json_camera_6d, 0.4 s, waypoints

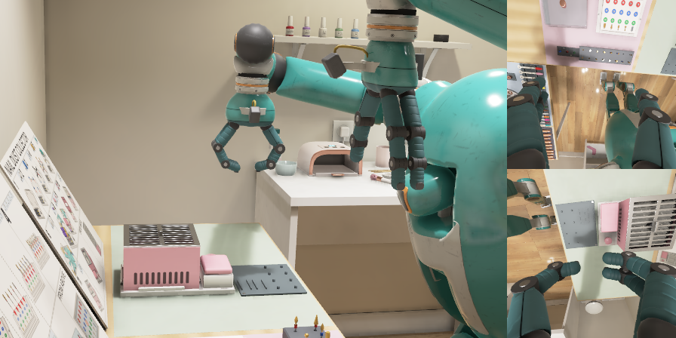R -12 4 1303, -6 98 21, -99 -3 -16, 28, tips 0 -23 130, 12 22 130, -12 22 131. L 154 -8 851, -4 98 21, -25 -22 94, 126, tips 0 75 145, 12 -74 147, -12 -74 147. Base. Camera 481, 4 -98 -21
{"right": {"position": [-0.012, 0.004, 1.303], "rotation": [0.154, 0.217, -0.964, -0.986, -0.026, -0.164], "gripper": 0.028, "thumb": [0.000, -0.023, 0.130], "index": [0.012, 0.022, 0.130], "middle": [-0.012, 0.022, 0.131]}, "left": {"position": [0.154, -0.008, 0.851], "rotation": [-0.968, 0.011, -0.251, -0.247, -0.217, 0.944], "gripper": 0.126, "thumb": [0.000, 0.075, 0.145], "index": [0.012, -0.074, 0.147], "middle": [-0.012, -0.074, 0.147]}, "base": [0.000, 0.000, 0.000]}

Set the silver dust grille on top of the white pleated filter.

{"right": {"position": [-0.007, 0.001, 1.303], "rotation": [0.155, 0.217, -0.964, -0.987, -0.015, -0.162], "gripper": 0.028, "thumb": [0.000, -0.023, 0.129], "index": [0.012, 0.022, 0.130], "middle": [-0.012, 0.022, 0.131]}, "left": {"position": [0.154, -0.007, 0.851], "rotation": [-0.968, 0.011, -0.250, -0.247, -0.216, 0.945], "gripper": 0.126, "thumb": [0.000, 0.075, 0.145], "index": [0.012, -0.074, 0.147], "middle": [-0.012, -0.074, 0.147]}, "base": [0.000, 0.000, 0.000]}
